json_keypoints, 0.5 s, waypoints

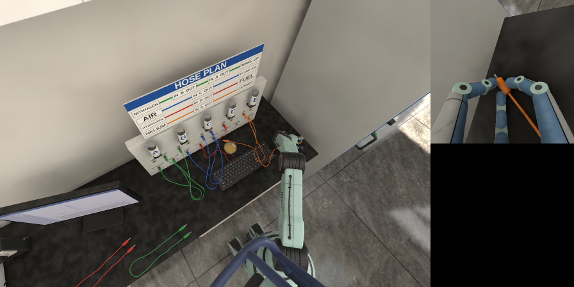R 392 -597 16, -21 -73 -65, 17 62 -76, 19, tips 0 -19 145, 15 6 144, -15 6 144. Base. Camera 168 242 1216, 39 -26 -89, -53 -85 1
{"arm": {"points": [417.3, -509.5, 93.5, 389.0, -609.5, 30.5, 395.6, -585.4, 1.1], "thumb": [0.0, -18.6, 145.3], "index": [15.5, 6.4, 144.3], "middle": [-15.3, 6.2, 144.3]}, "base": [0.0, 0.0, 0.000]}

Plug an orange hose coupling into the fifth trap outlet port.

{"arm": {"points": [417.4, -510.0, 86.7, 390.5, -604.1, 16.5, 393.9, -591.6, 1.3], "thumb": [0.0, -10.6, 142.3], "index": [5.4, 3.1, 139.8], "middle": [-4.0, 2.6, 139.9]}, "base": [0.0, 0.1, 0.000]}
